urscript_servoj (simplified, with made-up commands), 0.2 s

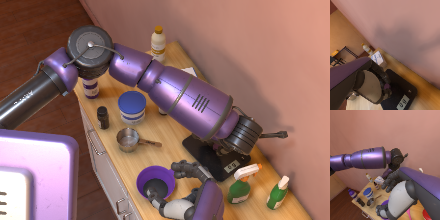R joints 71 38 -71 138 -147 57 -59, 561 96 259, -8 86 -50, 100 8 -1, 70, tips 26 34 218, 42 130 219, 11 130 219, -17 70 116, -37 69 104. L joints 107 11 -115 79 80 -97 136, 854 181 59, 0 1 -100, -34 -94 -1, 18, tips 26 -59 217, 41 -103 219, 11 -103 219, -18 -76 97, -39 -74 89. Torso joints 391. Camera 183 -345 1388, 37 46 -81, 79 -61 2
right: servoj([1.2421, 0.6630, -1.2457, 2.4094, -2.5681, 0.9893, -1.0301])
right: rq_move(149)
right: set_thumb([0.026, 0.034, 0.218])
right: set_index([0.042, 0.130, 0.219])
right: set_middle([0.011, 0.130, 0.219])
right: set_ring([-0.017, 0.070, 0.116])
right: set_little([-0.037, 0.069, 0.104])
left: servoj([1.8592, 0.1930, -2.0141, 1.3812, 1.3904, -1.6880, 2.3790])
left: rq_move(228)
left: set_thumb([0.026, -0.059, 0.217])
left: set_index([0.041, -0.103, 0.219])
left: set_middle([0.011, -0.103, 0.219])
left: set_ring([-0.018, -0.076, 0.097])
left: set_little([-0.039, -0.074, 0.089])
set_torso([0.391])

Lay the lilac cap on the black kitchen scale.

right: servoj([1.2414, 0.6634, -1.2458, 2.4097, -2.5688, 0.9879, -1.0302])
right: set_ring([-0.017, 0.070, 0.115])
left: servoj([1.8545, 0.2008, -2.0124, 1.3921, 1.3842, -1.6796, 2.3889])
left: rq_move(251)
left: set_thumb([0.027, -0.074, 0.214])
left: set_index([0.040, -0.095, 0.217])
left: set_middle([0.011, -0.096, 0.216])
left: set_little([-0.038, -0.074, 0.088])
